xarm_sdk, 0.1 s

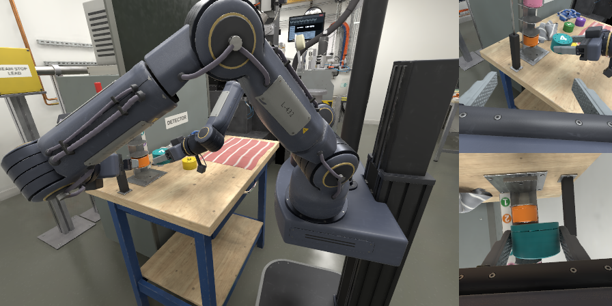R 591 77 951, 92 -7 -40, 7 100 0, 66. L 558 331 1033, 43 -81 -39, -88 -47 0, 110. Base. Camera 121 686 1247, 30 -88 -37, -95 -31 -3
right.set_servo_cartesian([590.9, 76.8, 951.2, -179.8, 66.7, 176.0])
right.set_gripper_position(509)
left.set_servo_cartesian([557.9, 331.2, 1032.7, -179.4, -66.9, -62.8])
left.set_gripper_position(850)
base.move(0.0, 0.0, 0.0)

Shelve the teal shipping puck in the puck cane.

right.set_servo_cartesian([611.4, 60.4, 986.1, -179.2, 67.1, 174.1])
right.set_gripper_position(465)
left.set_servo_cartesian([557.9, 331.3, 1032.7, -179.3, -66.9, -62.8])
